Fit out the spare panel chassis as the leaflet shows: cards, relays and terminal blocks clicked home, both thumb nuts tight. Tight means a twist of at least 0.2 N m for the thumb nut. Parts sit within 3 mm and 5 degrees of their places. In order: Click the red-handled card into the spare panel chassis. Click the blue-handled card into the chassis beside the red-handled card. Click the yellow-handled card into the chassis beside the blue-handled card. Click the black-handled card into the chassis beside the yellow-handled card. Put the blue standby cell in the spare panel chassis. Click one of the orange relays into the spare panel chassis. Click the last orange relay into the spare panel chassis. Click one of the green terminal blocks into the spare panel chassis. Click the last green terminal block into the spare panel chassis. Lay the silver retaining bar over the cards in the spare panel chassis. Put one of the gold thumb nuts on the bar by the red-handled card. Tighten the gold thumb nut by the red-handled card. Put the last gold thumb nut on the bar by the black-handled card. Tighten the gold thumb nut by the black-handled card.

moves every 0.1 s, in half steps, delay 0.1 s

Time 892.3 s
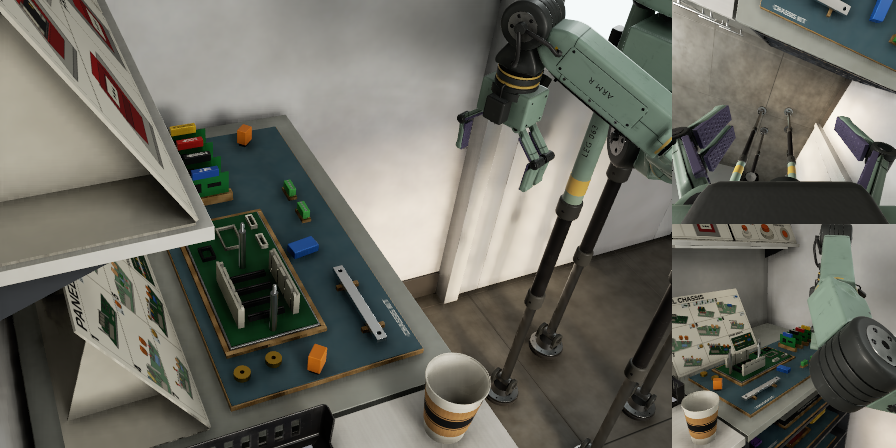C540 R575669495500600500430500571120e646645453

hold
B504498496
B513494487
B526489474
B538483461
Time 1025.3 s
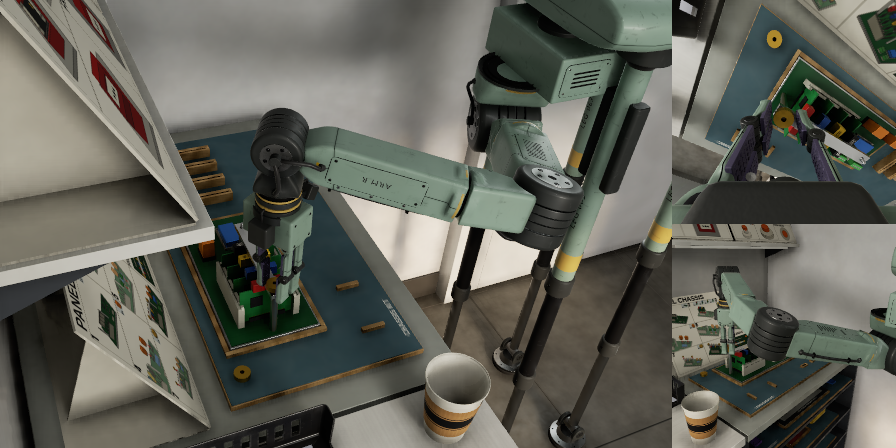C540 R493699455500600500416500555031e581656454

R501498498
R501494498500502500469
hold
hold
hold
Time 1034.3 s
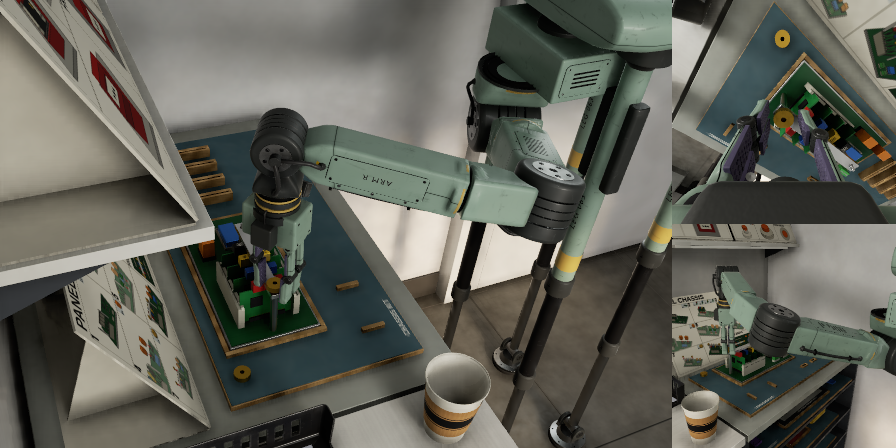C540 R493699455500600500409500542037e582654455

hold
hold
hold
R500500500500500500463
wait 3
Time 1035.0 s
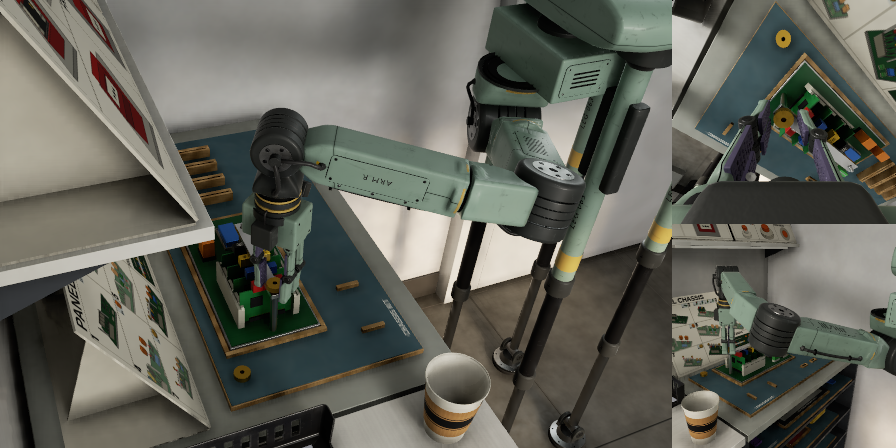C540 R493699455500600500409500542032e582654455

hold
hold
hold
hold
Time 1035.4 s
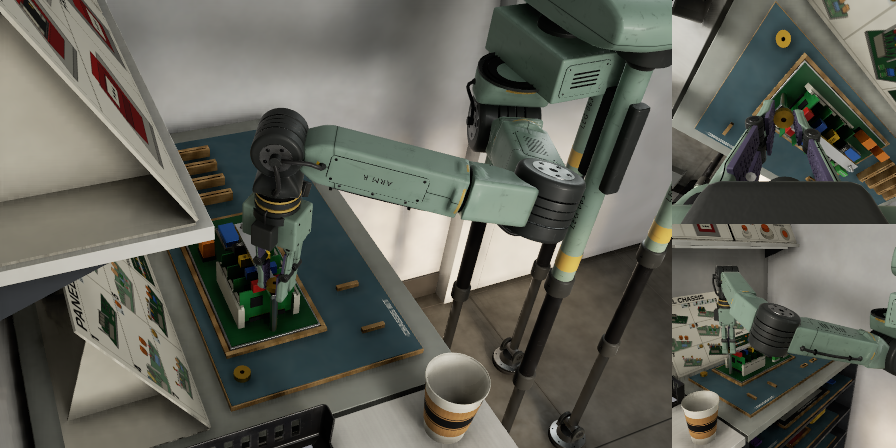C540 R493699455500600500409500542023e582654455

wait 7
R500500500500502500500
R500500500500510500500
R500500500500518500500
R501500498500520500500
R500500500500494500500
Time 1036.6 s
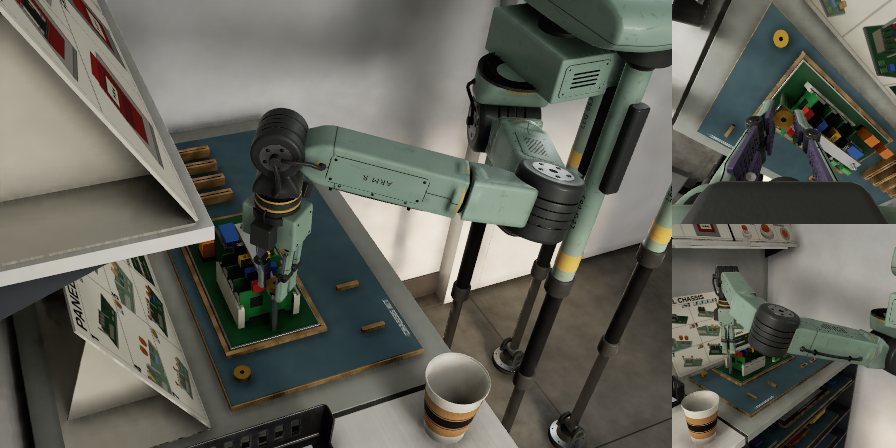C540 R493699455500600500412500547023e582655455

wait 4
R500500500500500500515
R500500500500500500514
hold
hold
hold
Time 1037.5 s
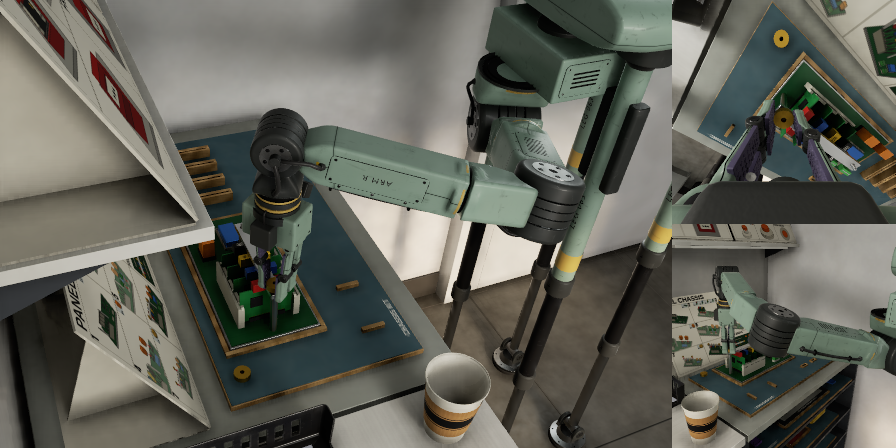C540 R493699455500600500411500545023e582654455

hold
hold
hold
hold
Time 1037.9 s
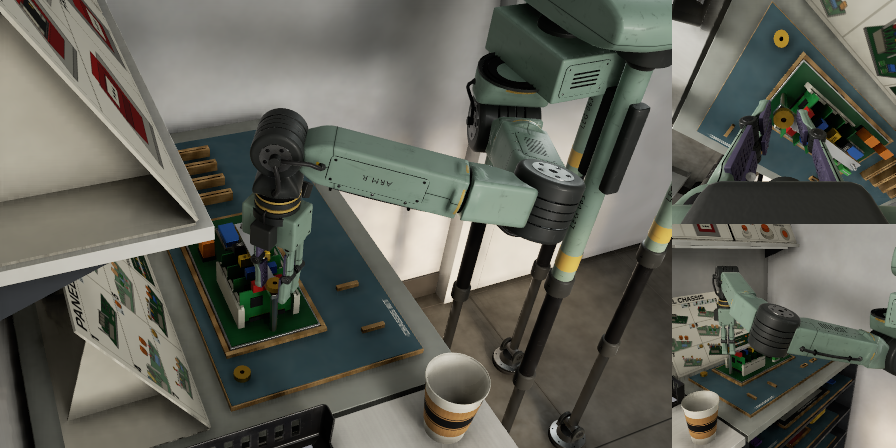C540 R493699455500600500411500545036e582654455

hold
hold
R500482500
R499466498500498500500
R495462488500490500500
